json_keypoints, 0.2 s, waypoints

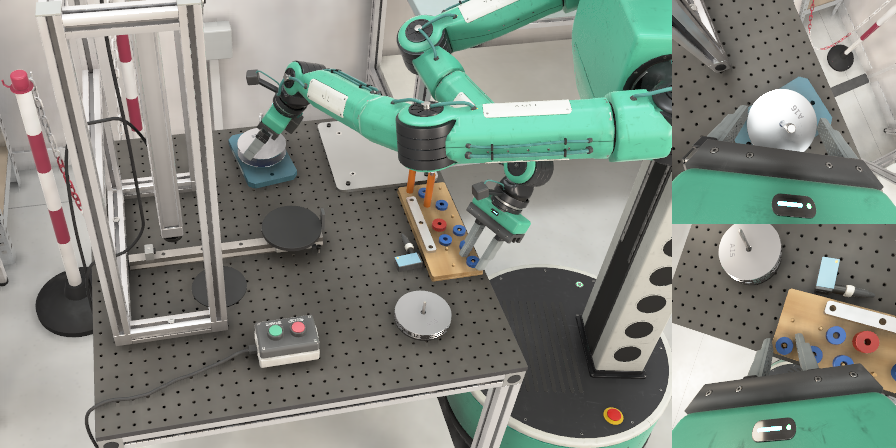R 341 208 32, 39 32 -86, 63 -78 0, 34. L 776 -92 63, 47 -16 -87, -33 -94 0, 104. Base. Camera 651 1314 1231, -2 -70 -71, -100 -1 4
{"right": {"points": [294.1, 170.1, 135.4, 323.7, 229.3, 31.7, 357.6, 187.4, 31.6]}, "left": {"points": [719.1, -72.5, 167.1, 755.2, -150.6, 63.1, 796.2, -33.9, 63.2]}, "base": [0.0, 0.0, 0.000]}

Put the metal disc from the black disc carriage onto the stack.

{"right": {"points": [293.4, 170.6, 135.3, 323.6, 229.5, 31.7, 357.2, 187.4, 31.5]}, "left": {"points": [718.7, -72.9, 153.2, 756.7, -148.0, 49.5, 795.4, -37.6, 49.8]}}
